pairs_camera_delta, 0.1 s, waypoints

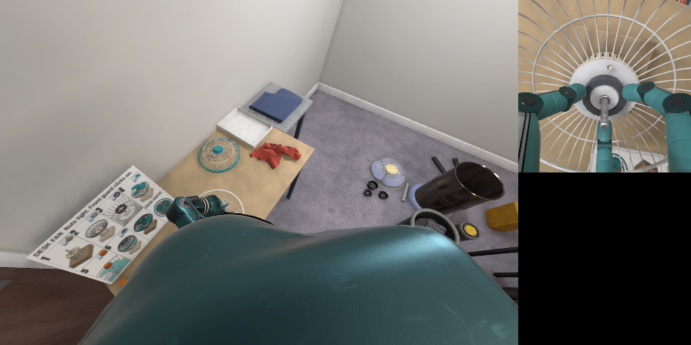R -185 187 784, 0 49 87, -75 58 -32, 48, tips 0 -33 153, 27 16 152, -28 16 152. Base. Camera 920, 0 -49 -87

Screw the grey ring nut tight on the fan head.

position x=+0 y=+1 z=+0 rotation rx=-0.3 ry=-24.7 rz=-43.2 grip=+14 thumb thumb_x=+0 thumb_y=-6 thumb_z=+0 index index_x=+7 index_y=+4 index_z=+0 middle middle_x=-6 middle_y=+4 middle_z=+0 | base forward=+1 left=+0 turn_left=+0.0
